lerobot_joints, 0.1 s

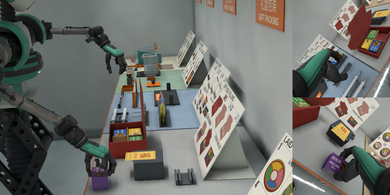R joints -4 86 -45 118 7 -30 80, 336 -355 53, 0 0 -100, 100 1 0, 53, tips 15 8 125, 24 76 125, 6 77 125, -9 40 60, -21 40 54. L joints 31 87 -33 123 83 -52 6, 417 281 293, -1 -1 -100, -87 50 0, 45, tips 15 -17 125, 24 -77 126, 7 -77 126, -10 -41 66, -21 -39 59. Torso joints 405. Base. Camera 426 -1728 697, 6 96 -26, 99 -8 -6
{"right_j1.pos": -4.0, "right_j2.pos": 86.0, "right_j3.pos": -44.5, "right_j4.pos": 117.5, "right_j5.pos": 7.3, "right_j6.pos": -30.2, "right_j7.pos": 80.4, "right_grip.pos": 55, "right_thumb_x.pos": 15.1, "right_thumb_y.pos": 8.5, "right_thumb_z.pos": 124.5, "right_index_x.pos": 23.9, "right_index_y.pos": 76.4, "right_index_z.pos": 125.5, "right_middle_x.pos": 6.2, "right_middle_y.pos": 76.7, "right_middle_z.pos": 125.3, "right_ring_x.pos": -9.4, "right_ring_y.pos": 40.3, "right_ring_z.pos": 60.1, "right_little_x.pos": -20.9, "right_little_y.pos": 39.8, "right_little_z.pos": 54.5, "left_j1.pos": 30.6, "left_j2.pos": 86.9, "left_j3.pos": -33.0, "left_j4.pos": 123.5, "left_j5.pos": 82.9, "left_j6.pos": -52.3, "left_j7.pos": 6.3, "left_grip.pos": 46, "left_thumb_x.pos": 15.1, "left_thumb_y.pos": -17.1, "left_thumb_z.pos": 124.6, "left_index_x.pos": 23.8, "left_index_y.pos": -76.7, "left_index_z.pos": 125.9, "left_middle_x.pos": 6.6, "left_middle_y.pos": -76.8, "left_middle_z.pos": 125.7, "left_ring_x.pos": -9.5, "left_ring_y.pos": -40.5, "left_ring_z.pos": 65.6, "left_little_x.pos": -21.2, "left_little_y.pos": -38.8, "left_little_z.pos": 59.4, "t1.pos": 405.2, "forward.pos": 0.0, "left.pos": 0.0, "turn_left.pos": 0.0}

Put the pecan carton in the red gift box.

{"right_j1.pos": -3.5, "right_j2.pos": 89.6, "right_j3.pos": -43.8, "right_j4.pos": 121.4, "right_j5.pos": 9.4, "right_j6.pos": -31.5, "right_j7.pos": 81.3, "right_grip.pos": 40, "right_thumb_x.pos": 15.7, "right_thumb_y.pos": 21.5, "right_thumb_z.pos": 123.8, "right_index_x.pos": 22.8, "right_index_y.pos": 70.2, "right_index_z.pos": 125.3, "right_middle_x.pos": 6.1, "right_middle_y.pos": 70.8, "right_middle_z.pos": 124.0, "right_ring_x.pos": -10.4, "right_ring_y.pos": 40.4, "right_ring_z.pos": 57.6, "right_little_x.pos": -20.7, "right_little_y.pos": 39.7, "right_little_z.pos": 53.4, "left_j1.pos": 30.6, "left_j2.pos": 87.0, "left_j3.pos": -33.0, "left_j4.pos": 123.5, "left_j5.pos": 82.9, "left_j6.pos": -52.2, "left_j7.pos": 6.3, "left_grip.pos": 46, "left_thumb_x.pos": 15.1, "left_thumb_y.pos": -17.0, "left_thumb_z.pos": 124.6, "left_index_x.pos": 23.8, "left_index_y.pos": -76.7, "left_index_z.pos": 125.9, "left_middle_x.pos": 6.6, "left_middle_y.pos": -76.9, "left_middle_z.pos": 125.7, "left_ring_x.pos": -9.6, "left_ring_y.pos": -40.2, "left_ring_z.pos": 65.4, "left_little_x.pos": -21.0, "left_little_y.pos": -38.8, "left_little_z.pos": 59.5, "t1.pos": 405.2, "forward.pos": 0.0, "left.pos": -0.1, "turn_left.pos": 0.0}
